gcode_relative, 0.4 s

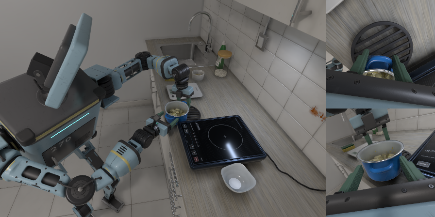R 374 387 81, 1 99 -11, 100 -1 1, 82. L 378 535 68, 15 5 -99, 99 -2 15, 52. Camera 778 -220 753, -45 62 -64, 81 59 0

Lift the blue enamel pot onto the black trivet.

T1 G91 G1 X0.4 Y-16.6 Z2.3
T2 G91 G1 X5.6 Y9.4 Z1.2 A0.4 B-0.1 C-0.6 S42.1
